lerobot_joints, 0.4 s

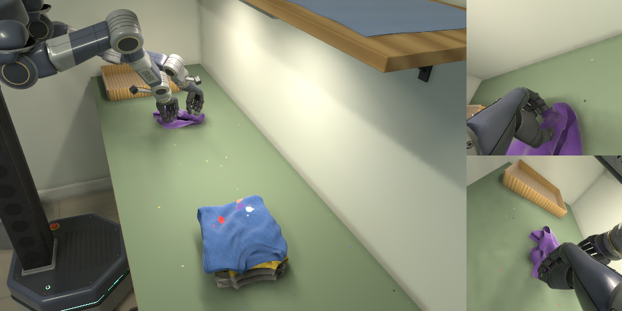R joints 3 102 -145 79 3 12 106, 490 42 828, 0 0 -100, 31 95 0, 0, tips 15 45 124, 21 54 125, 3 50 125, -13 51 122, -28 53 109. L joints 11 63 -74 58 30 -82 81, 626 101 824, -11 -8 -99, -81 -58 13, 34, tips 15 -22 124, 21 -71 126, 4 -71 125, -12 -71 122, -27 -73 110. Torso joints 568. Base. Camera 336 -1324 1563, 26 79 -56, 95 -30 1
{"right_j1.pos": 2.9, "right_j2.pos": 102.3, "right_j3.pos": -145.1, "right_j4.pos": 78.9, "right_j5.pos": 3.0, "right_j6.pos": 12.0, "right_j7.pos": 106.3, "right_grip.pos": 0, "right_thumb_x.pos": 14.7, "right_thumb_y.pos": 45.4, "right_thumb_z.pos": 124.2, "right_index_x.pos": 21.3, "right_index_y.pos": 54.1, "right_index_z.pos": 124.9, "right_middle_x.pos": 3.4, "right_middle_y.pos": 50.0, "right_middle_z.pos": 125.4, "right_ring_x.pos": -12.6, "right_ring_y.pos": 50.9, "right_ring_z.pos": 121.7, "right_little_x.pos": -28.0, "right_little_y.pos": 52.5, "right_little_z.pos": 108.8, "left_j1.pos": 11.4, "left_j2.pos": 62.8, "left_j3.pos": -73.8, "left_j4.pos": 57.6, "left_j5.pos": 29.6, "left_j6.pos": -82.3, "left_j7.pos": 81.2, "left_grip.pos": 36, "left_thumb_x.pos": 15.0, "left_thumb_y.pos": -22.0, "left_thumb_z.pos": 124.4, "left_index_x.pos": 21.0, "left_index_y.pos": -71.5, "left_index_z.pos": 125.6, "left_middle_x.pos": 4.1, "left_middle_y.pos": -71.3, "left_middle_z.pos": 125.2, "left_ring_x.pos": -12.5, "left_ring_y.pos": -71.5, "left_ring_z.pos": 121.7, "left_little_x.pos": -27.1, "left_little_y.pos": -73.3, "left_little_z.pos": 109.7, "t1.pos": 567.9, "forward.pos": 0.0, "left.pos": 0.0, "turn_left.pos": 0.0}

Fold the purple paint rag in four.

{"right_j1.pos": 2.9, "right_j2.pos": 102.3, "right_j3.pos": -145.1, "right_j4.pos": 78.9, "right_j5.pos": 3.0, "right_j6.pos": 12.0, "right_j7.pos": 106.3, "right_grip.pos": 0, "right_thumb_x.pos": 16.2, "right_thumb_y.pos": 55.0, "right_thumb_z.pos": 120.6, "right_index_x.pos": 20.4, "right_index_y.pos": 49.9, "right_index_z.pos": 123.6, "right_middle_x.pos": 4.3, "right_middle_y.pos": 47.4, "right_middle_z.pos": 123.7, "right_ring_x.pos": -12.6, "right_ring_y.pos": 50.6, "right_ring_z.pos": 121.8, "right_little_x.pos": -27.9, "right_little_y.pos": 52.6, "right_little_z.pos": 108.8, "left_j1.pos": 9.8, "left_j2.pos": 61.9, "left_j3.pos": -73.3, "left_j4.pos": 55.4, "left_j5.pos": 29.4, "left_j6.pos": -82.4, "left_j7.pos": 83.4, "left_grip.pos": 35, "left_thumb_x.pos": 14.8, "left_thumb_y.pos": -22.2, "left_thumb_z.pos": 124.5, "left_index_x.pos": 21.0, "left_index_y.pos": -71.2, "left_index_z.pos": 125.6, "left_middle_x.pos": 4.2, "left_middle_y.pos": -71.0, "left_middle_z.pos": 125.2, "left_ring_x.pos": -12.4, "left_ring_y.pos": -71.4, "left_ring_z.pos": 121.7, "left_little_x.pos": -27.1, "left_little_y.pos": -73.5, "left_little_z.pos": 109.7, "t1.pos": 567.9, "forward.pos": 0.0, "left.pos": -0.1, "turn_left.pos": 0.0}
